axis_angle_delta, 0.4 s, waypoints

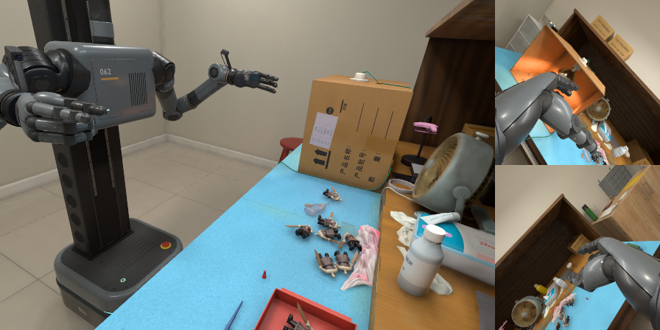R 452 -337 291, 77 63 -8, 63 -77 -1, 19, tips 24 41 123, 29 110 122, 6 43 107, -12 43 109. L 452 339 305, 77 -64 -9, -64 -77 3, 96, tips 17 13 122, 29 -106 124, 6 -107 125, -18 -107 121. Camera 874 -622 414, -39 83 -40, 89 45 8

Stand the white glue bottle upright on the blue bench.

right position: 3.5 4.0 0.0; rotation: -0.91 0.36 0.22 11.2; gripper: 1.4; thumb: 0.0 0.0 0.0; index: 0.1 0.2 0.0; middle: 0.0 -1.1 -1.3; ring: 0.0 -1.3 -1.1
left position: 0.0 0.0 0.0
